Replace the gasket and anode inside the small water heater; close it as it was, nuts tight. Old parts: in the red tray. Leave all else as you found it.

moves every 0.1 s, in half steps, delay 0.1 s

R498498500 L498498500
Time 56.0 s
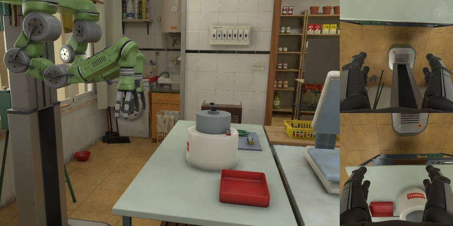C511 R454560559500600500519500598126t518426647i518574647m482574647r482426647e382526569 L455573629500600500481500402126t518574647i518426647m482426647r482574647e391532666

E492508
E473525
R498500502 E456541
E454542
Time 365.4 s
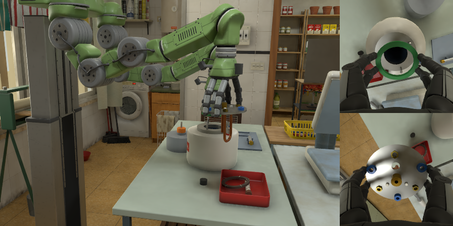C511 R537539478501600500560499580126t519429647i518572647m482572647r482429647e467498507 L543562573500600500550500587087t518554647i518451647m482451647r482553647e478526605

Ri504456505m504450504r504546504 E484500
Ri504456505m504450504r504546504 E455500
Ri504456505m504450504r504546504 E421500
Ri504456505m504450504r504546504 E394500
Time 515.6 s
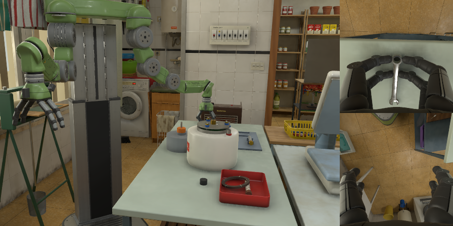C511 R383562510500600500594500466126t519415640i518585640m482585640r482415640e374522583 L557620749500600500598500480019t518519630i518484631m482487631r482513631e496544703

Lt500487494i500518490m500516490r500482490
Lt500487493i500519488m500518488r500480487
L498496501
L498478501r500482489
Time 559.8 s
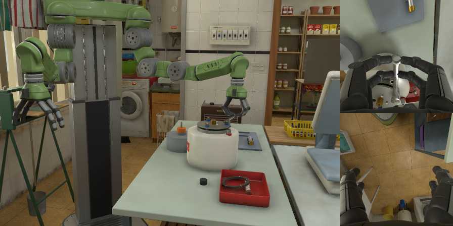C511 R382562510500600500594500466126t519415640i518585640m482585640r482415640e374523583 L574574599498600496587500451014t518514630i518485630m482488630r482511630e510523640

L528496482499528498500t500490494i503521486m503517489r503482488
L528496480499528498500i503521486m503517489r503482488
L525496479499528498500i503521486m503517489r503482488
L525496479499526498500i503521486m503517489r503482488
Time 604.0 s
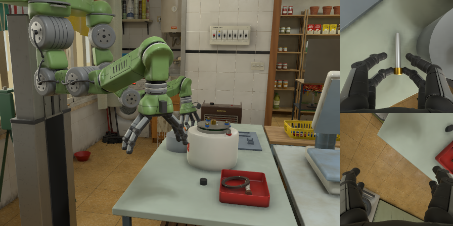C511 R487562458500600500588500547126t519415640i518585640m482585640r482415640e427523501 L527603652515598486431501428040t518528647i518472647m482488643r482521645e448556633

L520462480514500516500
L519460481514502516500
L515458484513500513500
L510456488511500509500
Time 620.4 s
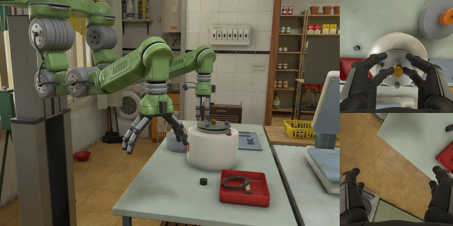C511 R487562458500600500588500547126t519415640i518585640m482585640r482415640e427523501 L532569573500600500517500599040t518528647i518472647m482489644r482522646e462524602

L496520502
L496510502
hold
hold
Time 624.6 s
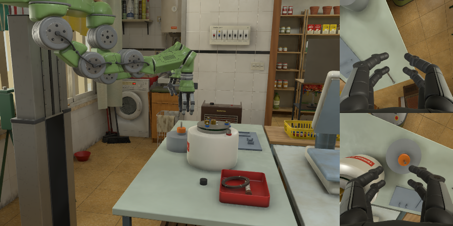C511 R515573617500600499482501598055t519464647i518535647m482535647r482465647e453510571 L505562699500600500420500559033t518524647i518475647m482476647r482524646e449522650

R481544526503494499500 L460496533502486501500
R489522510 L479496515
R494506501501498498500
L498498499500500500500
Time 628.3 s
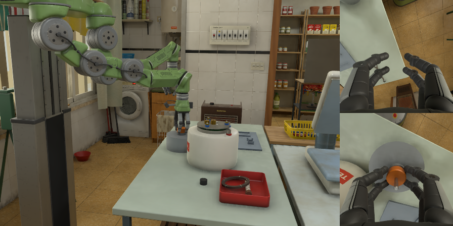C511 R512594621500600500479500598031t519476647i518524647m482523647r482476647e452519572 L500562703500600500416500554033t518524647i518475647m482476647r482524646e447522651

Rt500501500i500499500m500499500r500505500
Rt500508497i500489496m500489496r500510497
Rt500523490i500468484m500468484r500530485
Rt500534481i500453470m500453469r500545471
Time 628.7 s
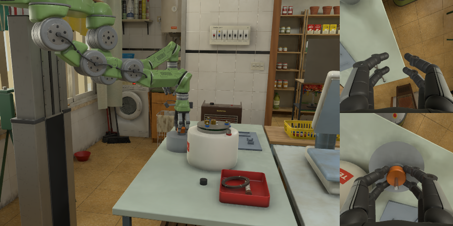C511 R512594621500600500479500598027t519478647i518521647m482521647r482479647e452519572 L500562703500600500416500554033t518524647i518475647m482476647r482524646e447522651

R495494497t500528486i500461478m500461478r500538479
R495484497t499527487i500462479m500463479r500536480
R497472498
R497458498
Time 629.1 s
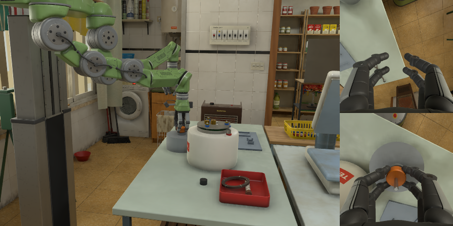C511 R512592621500600500479500598022t520481645i518519646m482517646r482481645e452519572 L500562703500600500416500554033t518524647i518475647m482476647r482524646e447522651

R497446498
R497440498t498528486i500460477m500461477r500539478
R498438496t498531483i500456472m500457472r500543473
R499436494t498535480i500452467m500453467r500546469
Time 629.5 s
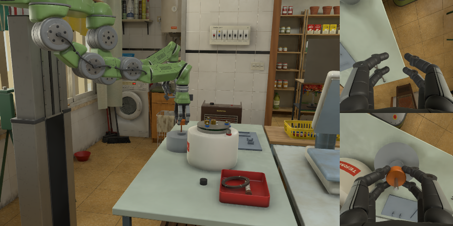C511 R512581621500600500479500598022t520481645i518519646m482518646r482481645e451515572 L500562703500600500416500554033t518524647i518475647m482476647r482524646e447522651

R500434493500502500500t499536478i500451464m500452464r500548466
R507426485500504500500t498536479m500452465
R517418478500506500500
R524404470500508500500e522450492 Le503498502
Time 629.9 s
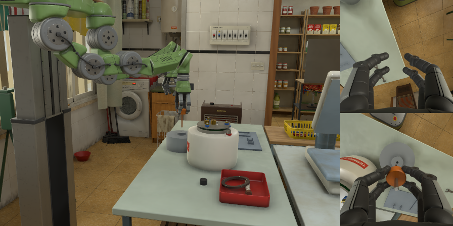C511 R513569619500600500480500598021t520481645i518519646m482517646r482482645e452510571 L500562703500600500416500554033t518524647i518475647m482476647r482524646e447522651

R527400462500510500500e525444490
R538416448499514502500e531444484
R550436433499518502500e538456474
R557466415500520500500e539476465
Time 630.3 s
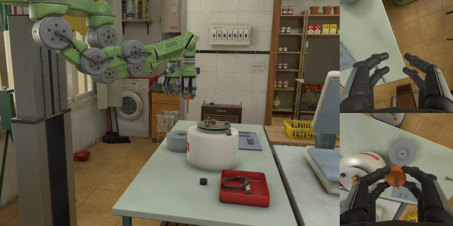C511 R520549612500600500488500599021t520481645i518519646m482518646r482482645e456499568 L500562703500600500416500554033t518524647i518475647m482476647r482524646e447521651

R560482406500522500500e537484457
R558492402500524500500e536486454
R554494401500524500500e534486455
R545494408498520499500t498533482i501453468m501454468r501545470e530486457
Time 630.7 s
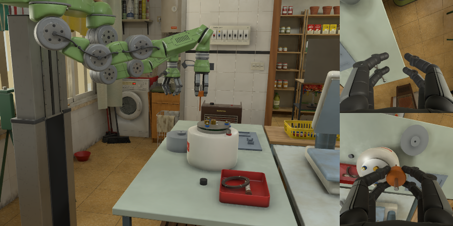C511 R535545590499600501506499600021t520481645i518519646m482517646r482482645e466494557 L500562703500600500416500554033t518524647i518475647m482476647r482524646e446522651

R536494418498518499500t498528487i501459476m501460476r501539478e524488463 L496498500
R525494435498514499500t498527487i501460477m501461477r501538479
R516496453501510498500t498526488i501462479m501463479r501536480
R506498475501506498500i501462479m501463479r501536480
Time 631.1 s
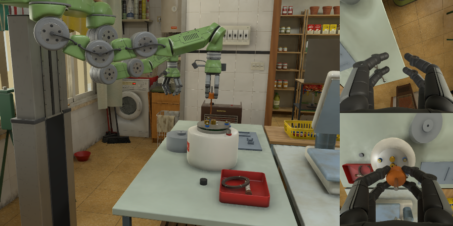C511 R542544576499600500518500598022t520481645i518519646m482518646r482481645e470492551 L500562703500600500416500554033t518524647i518475647m482476647r482524646e446522651

R499498490i501462479m501463479r501536480
Ri501462479m501463479r501536480
Ri501462479m501463479r501536480
Ri501462479m501463479r501536480
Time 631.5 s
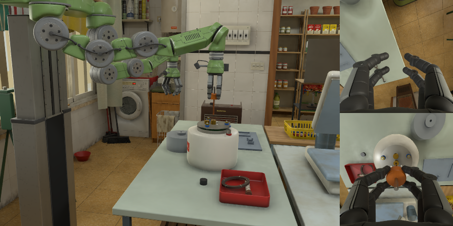C511 R544544573500600500520500598022t519481645i518519646m482518646r482481645e470493549 L500562703500600500416500554033t518524647i518475647m482476647r482524646e446522652

Ri501462479m501463479r501536480
Ri501462479m501463479r501536480
R494498498i502462479m502463479r502536480
Ri502462479m502463479r502536480
Ri502462479m502463479r502536480
Ri502462479m502463479r502536480
Ri502462479m502463479r502536480
R497504498i502462479m502463479r502536480
R498514496i502462479m502463479r502536480
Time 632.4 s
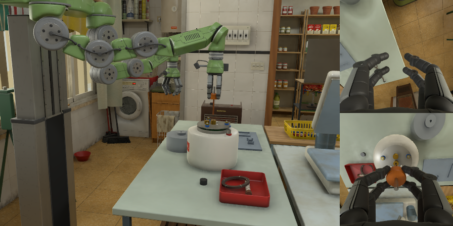C511 R544544573500600500520500598022t519481645i518519646m482518646r482481645e470493549 L500562703500600500416500554033t518524647i518475647m482476647r482524646e446522651

R499522494i502462479m502463479r502536480
R499522494502500501500i502462479m502463479r502536480
R498520496i502462478m502463479r502536480
R495516497501500498500i502462478m502463479r502536480
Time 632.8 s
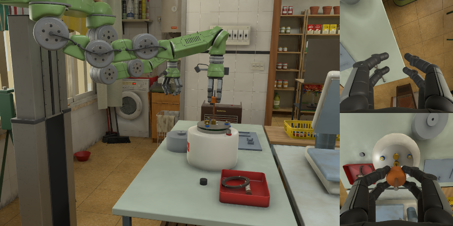C511 R544549572499600501520499598022t519481645i518519646m482518646r482481645e471495549 L500562703500600500416500554033t518524647i518475647m482476647r482524646e446522651

R494518498i502462479m502463479r502536480
R494524498i502462479m502463479r502536480
R495532497i502462479m502463479r502536480
R495542497i502462478m502463479r502536480
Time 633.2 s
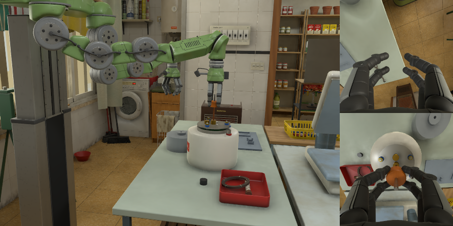C511 R544554572500600501520499598022t519481645i518519646m482518646r482481645e470499549 L500562703500600500416500554033t518524647i518475647m482476647r482524646e446522651

R497546498i502462478m502463479r502536480
R497546498i502462478m502463479r502536480
R494538498i502462478m502463479r502536480
R494526498i502462478m502463479r502536480
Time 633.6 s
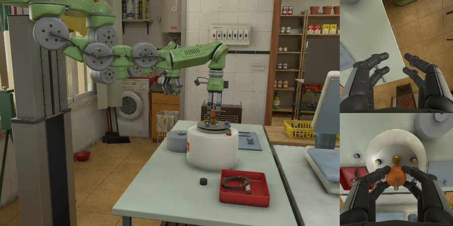C511 R544564572499600501520499598022t519481645i518519646m482518646r482481645e470504549 L500562703500600500416500554033t518524647i518475647m482476647r482524646e446522651

R494520498i502462478m502463479r502536480
R497518498i502462478m502463479r502536480
R495522497i502462479m502463479r502536480
R495532497t498530485i502458474m502459475r502540476
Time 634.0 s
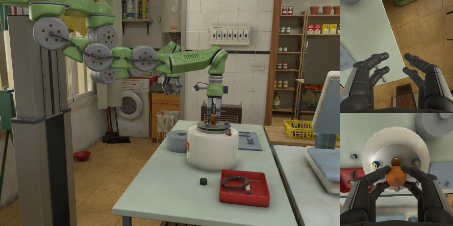C511 R544567572500600501520499598022t519481645i518519646m482518646r482481645e470506549 L499562703500600500416500554033t518524647i518475647m482476647r482524646e447522651

R495538497t498533482i502454469m502455470r502544471
Rt499536478i500451465m500452464r500548466
R495526497
R495510497t499535479
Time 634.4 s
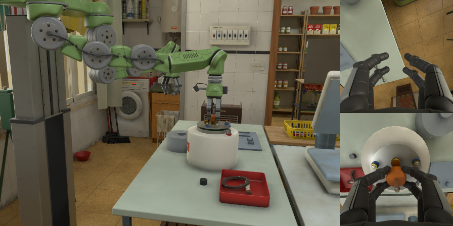C511 R544568572501600501520498598021t520482645i518519645m482518646r482482645e470505549 L499562703500600500416500554033t518524647i518475647m482476647r482524646e447522652

R495502497
R495500497
hold
hold
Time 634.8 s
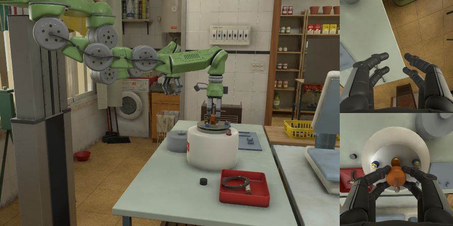C511 R544568572500600501520499598021t521482645i518519645m482517646r482482645e470506549 L500562703500600500416500554033t518524647i518475647m482476647r482524646e447522652

hold
Rt499519492i500471487m500472486r500528487
Rt500499500i500499500m500499500r500501500
Ri500501500m500501500r500499500
Rt500499500i500501500m500501500r500499500
Rt500499500i500501500m500501500r500499500
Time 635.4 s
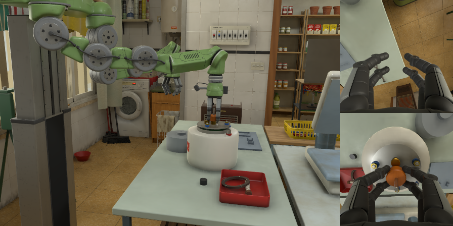C511 R544568572500600501520499598026t521479645i518522646m482520646r482479646e470506549 L500562703500600500416500554033t518524647i518475647m482476647r482524646e447522652

Rt500498500i500501500m500502500r500498500
Rt499490500i500509500m500511500r500490500
Rt498482501i500517500m500519500r500482501
Rt498485501i500516500r500485501
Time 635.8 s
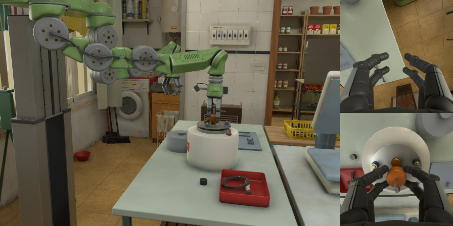C511 R544568572500600501520499598043t520470646i518529646m482529646r482471646e470506549 L500562703500600500416500554033t518524647i518475647m482476647r482524646e447522652

Rt499493501i500509500m500509500r500492500
Ri500502500m500502500r500498500
hold
hold
Rt499500500
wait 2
R495486497
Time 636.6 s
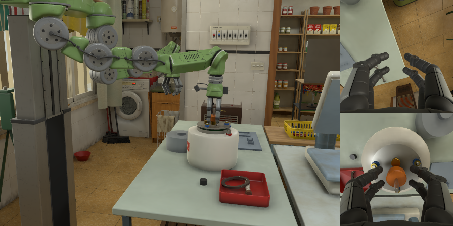C511 R544568572500600501520499598058t518463647i518537646m482537646r482463647e470506549 L500562703500600500416500554033t518524647i518475647m482476647r482524646e446522651

R495466497
R494450501
R492442509500498500500e501472506
R483450527500494500500e497478515
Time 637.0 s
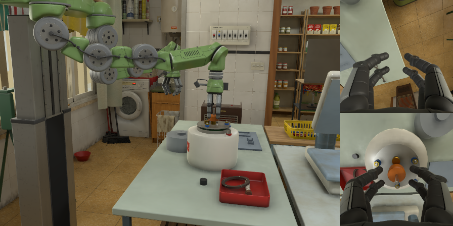C511 R544561573500600501520499598058t518463647i518537646m482537646r482463647e470502549 L500562703500600500416500554033t518524647i518475647m482476647r482524646e446522651

R469468552500488500500e491490530
R457484575499484502500e482500539
R447492590500482500500e479508548
R437500598500480500500
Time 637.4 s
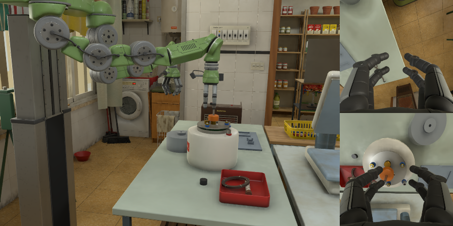C511 R538555585500600501511499599058t518463647i518537646m482537646r482458647e466502557 L500562703500600500416500554033t518524647i518475647m482476647r482524646e446521651

R433500597500478500500r500503500
R434516588500480500500
R438540574500482500500
R443566563500484500500
